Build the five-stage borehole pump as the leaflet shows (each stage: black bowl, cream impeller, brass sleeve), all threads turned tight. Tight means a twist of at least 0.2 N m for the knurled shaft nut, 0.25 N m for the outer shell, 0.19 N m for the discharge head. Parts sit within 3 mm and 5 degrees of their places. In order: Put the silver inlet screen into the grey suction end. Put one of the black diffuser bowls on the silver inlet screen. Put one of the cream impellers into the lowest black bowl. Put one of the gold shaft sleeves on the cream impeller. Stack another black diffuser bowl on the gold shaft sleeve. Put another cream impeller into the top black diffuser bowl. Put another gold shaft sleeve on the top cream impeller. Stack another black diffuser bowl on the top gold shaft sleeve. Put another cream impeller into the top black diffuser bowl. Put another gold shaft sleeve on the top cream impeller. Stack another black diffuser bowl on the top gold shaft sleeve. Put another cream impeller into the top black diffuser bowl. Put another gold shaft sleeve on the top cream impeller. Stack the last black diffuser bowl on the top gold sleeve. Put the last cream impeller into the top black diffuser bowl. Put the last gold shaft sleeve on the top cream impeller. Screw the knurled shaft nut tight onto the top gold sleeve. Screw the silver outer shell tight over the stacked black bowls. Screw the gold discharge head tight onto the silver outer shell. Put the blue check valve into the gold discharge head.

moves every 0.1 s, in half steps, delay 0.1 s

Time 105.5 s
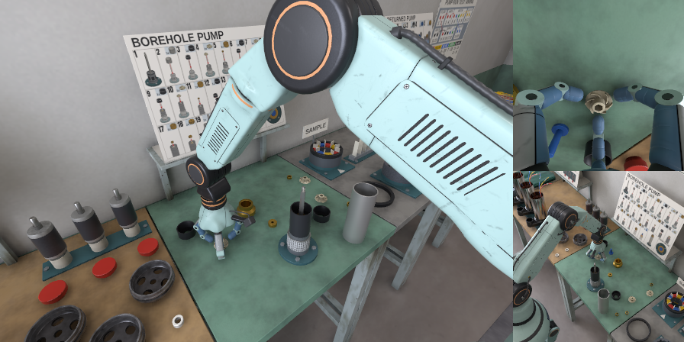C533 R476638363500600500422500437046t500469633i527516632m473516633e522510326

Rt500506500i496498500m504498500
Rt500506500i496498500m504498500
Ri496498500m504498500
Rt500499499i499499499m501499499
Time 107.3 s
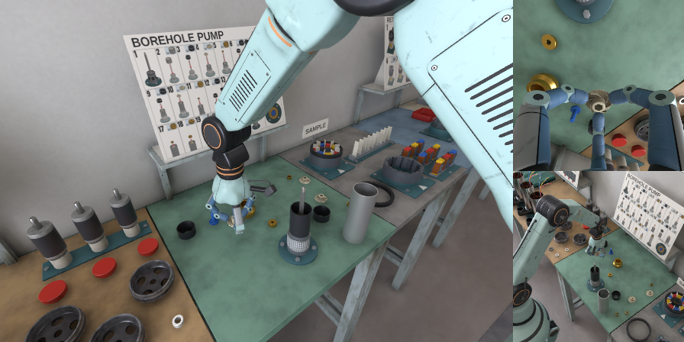C533 R489613362499600501431500427033t500475632i521512632m479512632e536491318

R570424495500480498500
R572428495500480498500
R572430493498480498500
R572432495498480498500
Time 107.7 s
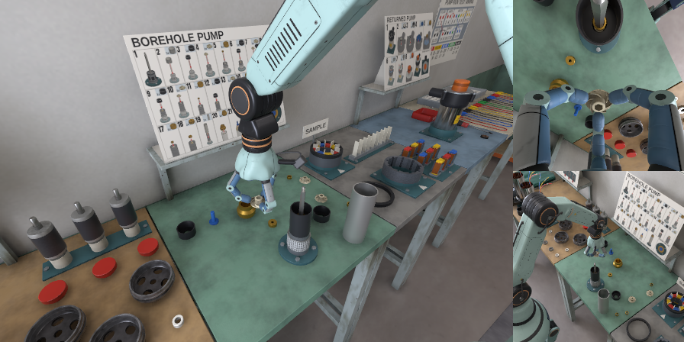C533 R506595360499600500445500416033t500475632i521512632m479512632e553476308

R574436495500482498500
R570444495500486498500
R560458495500490498500
R544480497498494498500
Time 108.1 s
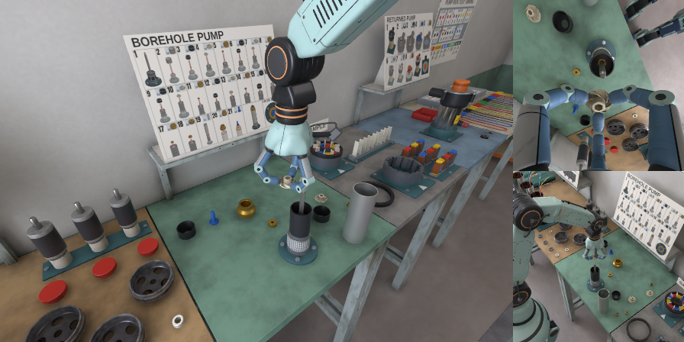C533 R520583359499600500455500411033t500475632i521512632m479512632e562471300

R528498498
R514504500
hold
hold
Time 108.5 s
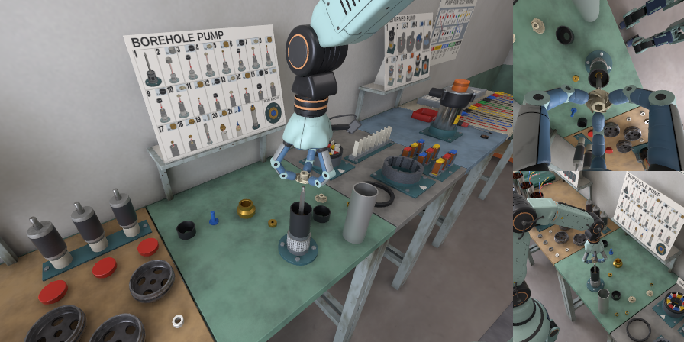C533 R527581359499600500458499409033t500475632i521512632m479512632e566469297

R500500500
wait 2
R500516500502502498500
R498534500502504498500
R498536500
